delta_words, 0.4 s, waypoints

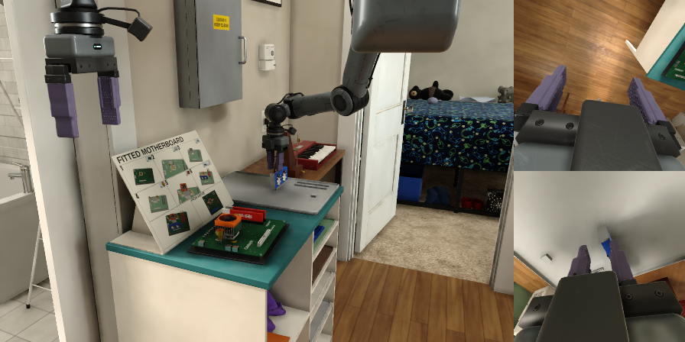R 69 435 1528, 0 100 0, -75 0 66, 32. L -247 102 605, 0 100 0, 24 0 97, 94. Base. Camera 1321, 0 28 96, 100 0 0

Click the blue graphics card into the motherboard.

R right 27 down 9 away 76 ccw 17 L right 0 tipaway 0 B500500500
